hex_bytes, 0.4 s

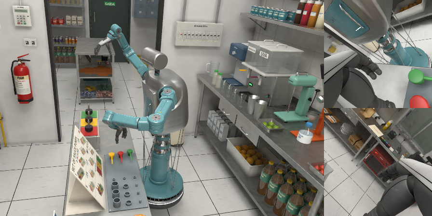R -430 553 2130, 0 100 0, -94 0 -34, 96, tips 15 -12 123, 21 106 124, 4 106 125. L -198 931 1480, 0 100 0, -42 0 -91, 62, tips 15 -8 125, 23 -85 126, 6 -85 125. Base. Camera 1039, 3 42 91, 100 -8 0

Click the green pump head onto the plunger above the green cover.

800800800800800800000800800800800800800800800800AC178F9AE8037FFA075AA800800800800800800800800800800800800
